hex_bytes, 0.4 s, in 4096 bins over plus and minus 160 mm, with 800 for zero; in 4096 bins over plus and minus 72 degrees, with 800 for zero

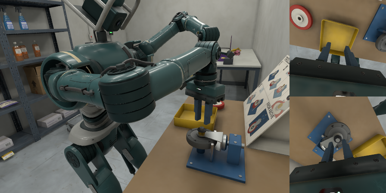R 168 279 502, -1 100 0, -56 0 83, 25. L 249 244 722, 0 100 1, -44 1 -90, 40. Base. Camera 419, -3 35 93, 100 7 0

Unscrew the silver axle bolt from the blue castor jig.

8017FB8C17FC808D5FC4F800800800800800800A21800800800
